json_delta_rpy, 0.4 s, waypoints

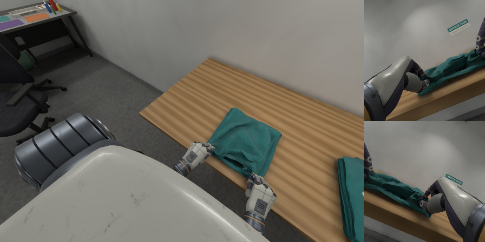R 389 -85 41, 79 27 -56, 58 1 82, 0, tips 15 39 123, 17 53 124, 7 45 63, -10 43 56, -22 42 51. L 385 98 40, 79 -25 -56, -58 -1 -82, 0, tips 15 -39 123, 16 -55 125, 7 -46 62, -10 -43 56, -22 -42 51. Base. Head 39 54. Camera 107 46 609, 46 37 -81, 63 -78 0

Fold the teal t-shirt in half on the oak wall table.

{"right": {"position": {"x": -1.4, "y": -0.6, "z": 2.7}, "rotation": {"roll": 0.2, "pitch": -5.4, "yaw": 0.0}, "thumb": {"thumb_x": 1.0, "thumb_y": 4.0, "thumb_z": -3.5}, "index": {"index_x": 1.0, "index_y": -2.5, "index_z": -4.0}, "middle": {"middle_x": 0.0, "middle_y": -0.5, "middle_z": 4.5}, "ring": {"ring_x": 0.0, "ring_y": -2.0, "ring_z": 5.0}, "little": {"little_x": 0.5, "little_y": -1.0, "little_z": 4.0}}, "left": {"position": {"x": -1.3, "y": 1.1, "z": 2.5}, "rotation": {"roll": 0.0, "pitch": -5.2, "yaw": 0.0}, "thumb": {"thumb_x": 0.5, "thumb_y": 5.5, "thumb_z": 0.0}, "index": {"index_x": -0.1, "index_y": -4.5, "index_z": -1.0}, "middle": {"middle_x": -0.6, "middle_y": 0.6, "middle_z": 3.6}, "ring": {"ring_x": 0.0, "ring_y": 2.0, "ring_z": 4.0}, "little": {"little_x": 1.0, "little_y": 1.5, "little_z": 3.5}}}
